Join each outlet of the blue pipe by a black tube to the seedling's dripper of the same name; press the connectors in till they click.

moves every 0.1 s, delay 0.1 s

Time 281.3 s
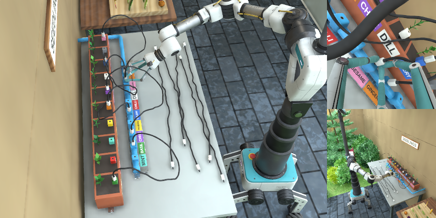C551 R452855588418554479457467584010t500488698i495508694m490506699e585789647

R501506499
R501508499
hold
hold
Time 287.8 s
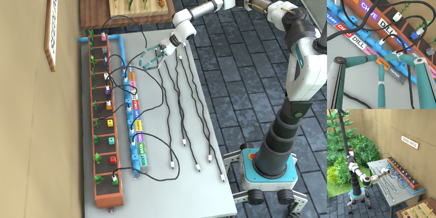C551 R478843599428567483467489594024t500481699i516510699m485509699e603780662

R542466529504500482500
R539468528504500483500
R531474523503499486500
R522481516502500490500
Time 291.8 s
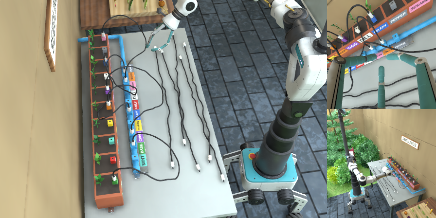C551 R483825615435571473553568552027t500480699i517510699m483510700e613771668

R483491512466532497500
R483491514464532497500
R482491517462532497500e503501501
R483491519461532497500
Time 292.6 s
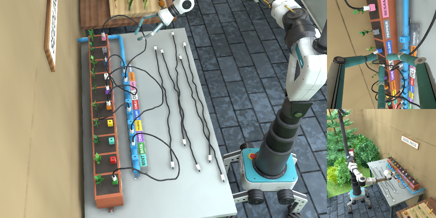C551 R469818627418552474555557439027t500480699i517510699m483510700e615772668

R481481519449530502500e499504499
R479476500453522505500e493503497
R479475479465512506500e488503495
R481478467479505507500e483504493
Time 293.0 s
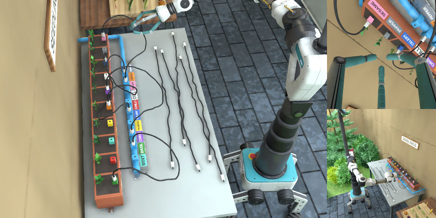C551 R461811635410537478527508404027t500480699i517510699m483510700e614773668

R483483463489502506500
R485490467493502504500
R486496472495503502500e481506491
R488502474498504500500e483507491
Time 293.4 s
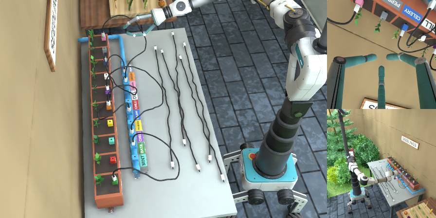C551 R454805624407526476522490403027t500480699i517510699m483510700e608772666

R493508472504505499500e485511491
R499510469509504500500e489515492
R506511466514503500500e491519492
R510508468517503499500e495522493
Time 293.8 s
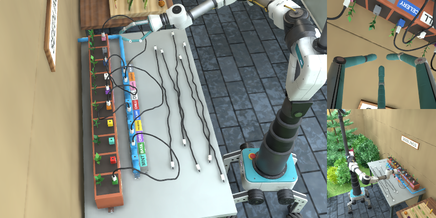C551 R451807615406527481518492402027t500480699i517510699m483510700e602774663

R512507475517504497500e496522493
R509509491512507493500e496524492
R501511514503511488500e495522491
R493513533492515485500e493519490
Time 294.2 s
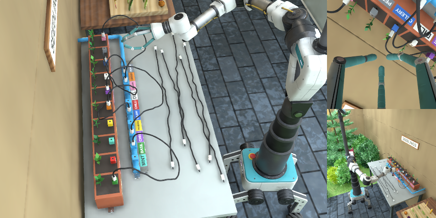C551 R454810607406531489515508401027t500480699i517510699m483510700e600782660

R489515543484517483500e491514490
R490518544479517483500e491511491
R494519542476518482500e489509490
R498519542475520481500e487507489
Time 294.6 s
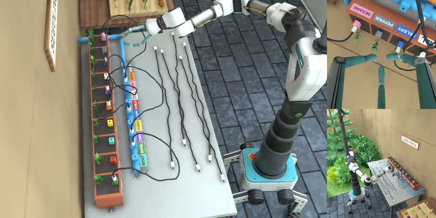C551 R451817621413550501495494400027t500480699i517510699m483510700e598787657

R502517548474524479500e482500488
R507514553475529477500e477493487
R512508554478531476500
R518502548481531476500
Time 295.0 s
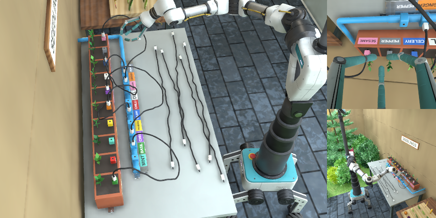C551 R452826639429570504464469412027t500480699i517510699m483510700e593788653

R523497538483529477500
R527494529485527479500
R529491522486524480500
R529490517488523481500e479477487
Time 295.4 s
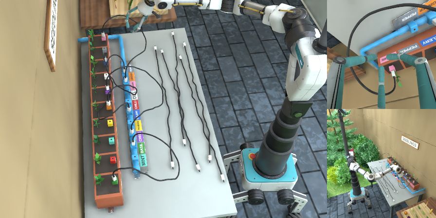C551 R460827654454589507427467440027t500480699i517510699m483510700e584782648

R528487513489521482500e481475487
R527486511492520484500e483477488
R526484510494519486500e483478489
R524484508496518487500e485480488
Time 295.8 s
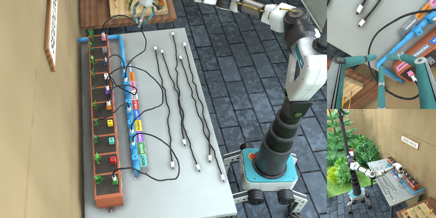C551 R471824660476597503409478466027t500480699i517510699m483510700e578774645

R522483508497516489500e486480490
R520484506497514490500e488482489
R518485505498512492500e489485491
R516487503498510493500e490486491
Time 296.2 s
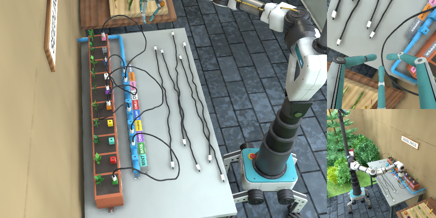C551 R480819663491600502401491486027t500480699i517510699m483510700e575768643

R513489502499508494500
R511490500499506496500
R508493499499504497500
R506496499500503498500
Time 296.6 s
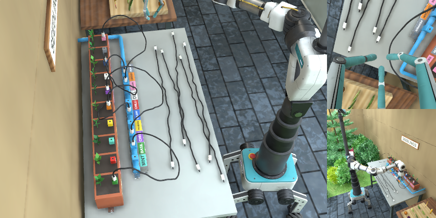C551 R484815665498600500400498497027t500480699i517510699m483510700e573764641

hold
hold
hold
hold
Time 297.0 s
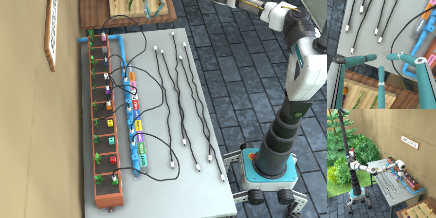C551 R486815665500600500400500500027t500480699i517510699m483510700e573763640

hold
R503498498
hold
hold
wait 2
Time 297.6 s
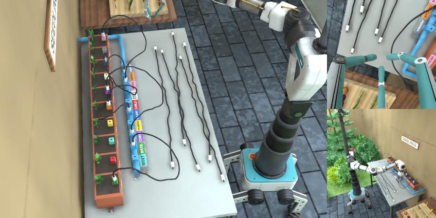C551 R486814665500600500400500499027t500480699i517510699m483510700e573763641

R502507498
R502516498
R502533498
R502546498
R502556498
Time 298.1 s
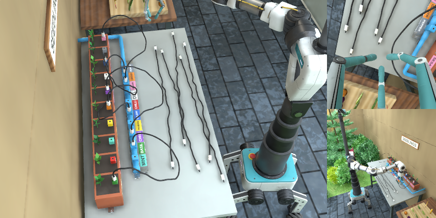C551 R486820665500600500400500499027t500480699i517510699m483510700e574766641

R502560499
R502560499e502523497
R502557498
R502545498
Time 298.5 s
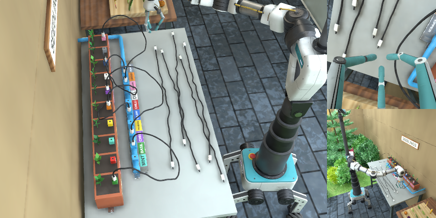C551 R486841665501600500400501499027t500480699i517510699m483510700e575776642

R502531498
R502516498
hold
hold
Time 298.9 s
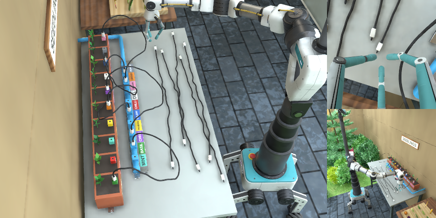C551 R486854665501600500400501499027t500480699i517510699m483510700e576781641

hold
R504505497500498500500
R506512494500496500500
R509522491500494500500
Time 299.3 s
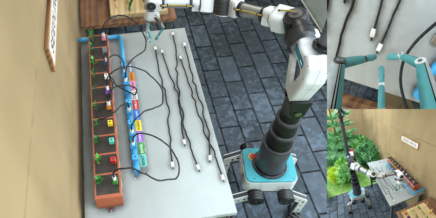C551 R486856664500600500400500498027t500480699i517510699m483510700e576781641

R510527489500493501500
R509528490500494500500
R506524494500496500500
R503518496
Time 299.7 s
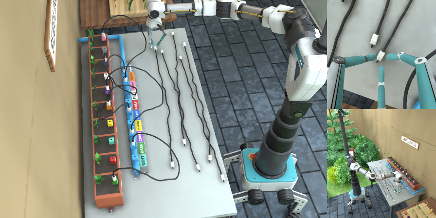C551 R489865662500600500400500491027t500480699i517510699m483510700e580786643

R502513498
hold
R502501499
hold
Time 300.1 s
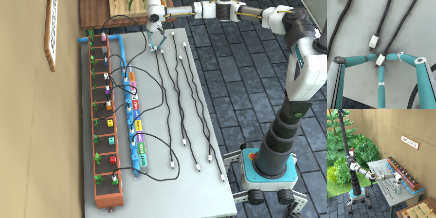C551 R489869661500600500401500490027t500480699i517510699m483510699e580788642

hold
Rt500505500i496497500m504498500
R502499499
Rt500505500m504498500
Rt500499500i501500500m504497500
Rt500507498i492495497m508495497
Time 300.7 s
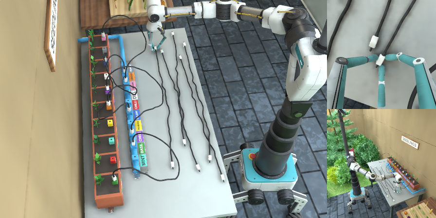C551 R489869661500600500401500490020t500484700i514509699m486509699e580789642

R502499498501499500500t500520492i475486489m524486489
R502500496507494501500t500533485i463478480m536478480
R502500495514488502500t500533485i473480484m532476481
R503500494520481503500t500530487i475480485m527479484
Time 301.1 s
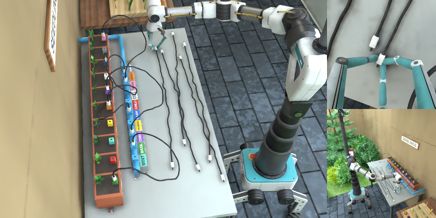C551 R489870661500600501401501489009t500486699i503507696m494508697e580789642

R503501493522477503500t500527489
R504502493522473502500t500531487i472477482m531477481e516503513
R504503493522469501500t500532486i470476481m533476479
R505504494523465499500
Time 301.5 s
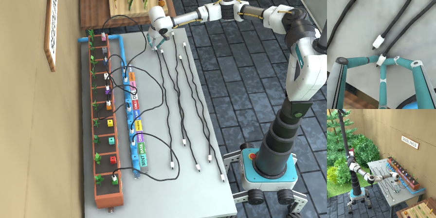C551 R489870661493596526407503463008t500487698i502508696m495508697e586791647

R505505495524462497500
R505506496526460495500
R505505496528457493500t500532485
R505506496530455489500
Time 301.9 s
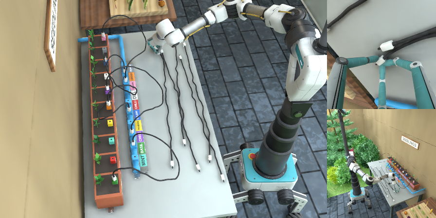C551 R489870661478586547432521430008t500487698i499508695m493507697e592792652

R506506497531456488500
R504503498523469491500t500532486i478477484
R504499500t500533485i479477483m541479477
R502490501504495498500e502492504
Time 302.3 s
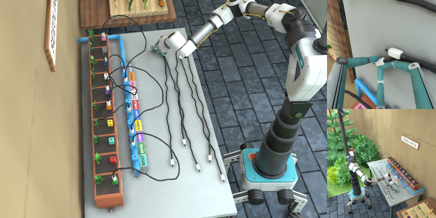C551 R489870660462572558472551418011t500487698i492507693m488504698e597792655

R501479502i480477484
R500469501
R501468500
R501476499
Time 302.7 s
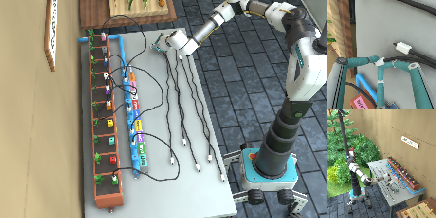C551 R490865661459570559481556420011t500488698i493507693m488504698e598788657

hold
hold
hold
hold
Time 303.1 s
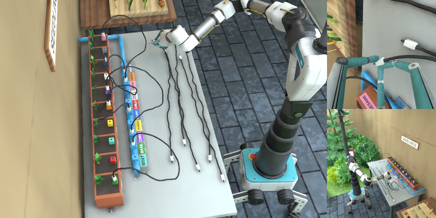C551 R490859661459570559481556420011t500488698i493507693m488504698e599786658

hold
hold
R500499500
hold
hold
R500498499
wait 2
R501495501498502501500
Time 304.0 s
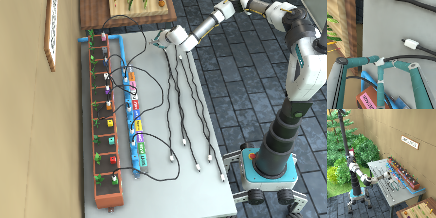C551 R489859661459570559481556420011t500488698i493507693m488504698e598786658

R501489503496504502500
R501480507491507504500
R501472510487510505500
R502465513483513506500
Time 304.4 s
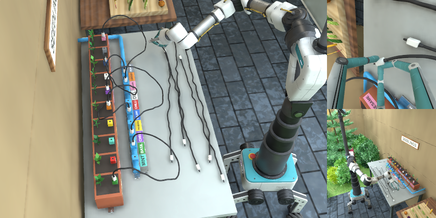C551 R489856662460572557476552418011t500488698i493507693m488504698e599785658

R502460516481516507500
R502457518479517508500
R502456518479518508500
R500457517478518508500
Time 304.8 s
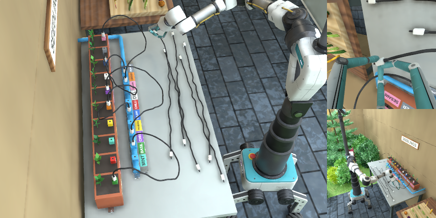C551 R490844667463580547457531415011t500488698i493507693m488504698e603779662

R496459514478518509500
R489464510478517509500e497488501
R483468505479517509500e490490497
R474473499479517508500e481494491
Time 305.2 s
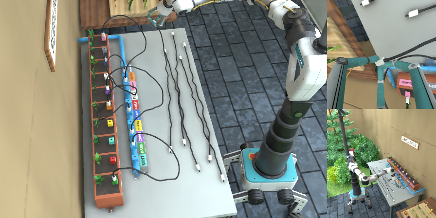C551 R488830672463587532437503422011t500487698i493507693m488504698e605774664

R468477494479518508500e475496487
R464480491479518509500e471499484
R463482490479518509500
R463482490479517509500
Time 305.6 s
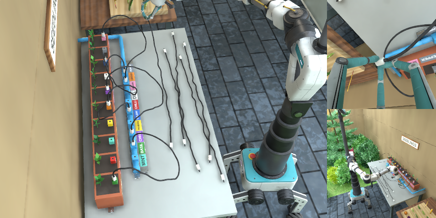C551 R477822670460590517423477440011t500487698i493507693m488504698e597772660

R463482490479517509500
R463483490479517509500
R464484489479518509500
R465485486478518509500
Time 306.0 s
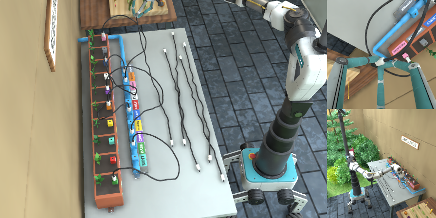C551 R463817666453588503416457466011t500487698i493507693m488504698e587772654

R468489483479518509500
R471494477479517509500
R474498472479517509500
R476501467478518509500
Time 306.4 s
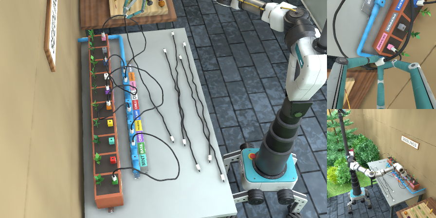C551 R450812659444582492418443498011t500487698i493507693m488504698e580772647

R478503464478518509500e499516496
R479504463479518509500
R479504463479517509500
R479505462479517509500
